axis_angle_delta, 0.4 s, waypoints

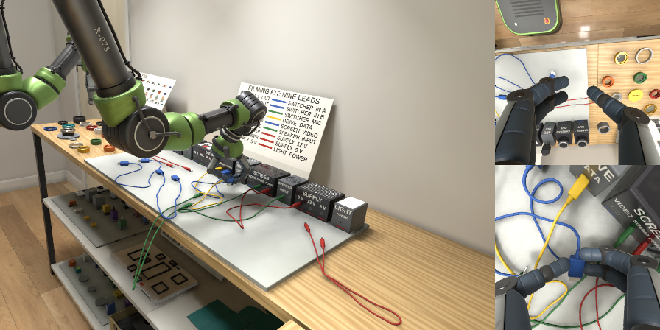R 570 -130 53, 23 1 -97, 70 -70 16, 11, tips 0 -17 129, 12 11 130, -12 13 131. L 372 370 231, 0 0 -100, 18 98 0, 24, tips 0 21 146, 12 -19 147, -12 -20 147. Base. Camera -102 -844 447, 68 66 -33, 71 -70 7

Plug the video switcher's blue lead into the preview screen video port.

right position: 0.3 0.0 0.0; rotation: -0.21 -0.48 0.85 28.8; gripper: 0.1; thumb: 0.0 0.5 -0.2; index: 0.0 -0.3 -0.2; middle: 0.0 -0.5 -0.2
left position: 0.0 0.0 0.0; rotation: -0.61 -0.10 0.79 0.7; gripper: 2.4; thumb: 0.0 0.0 0.0; index: 0.0 0.0 -0.1; middle: 0.0 0.0 0.0
base: 0.0 0.0 0.0
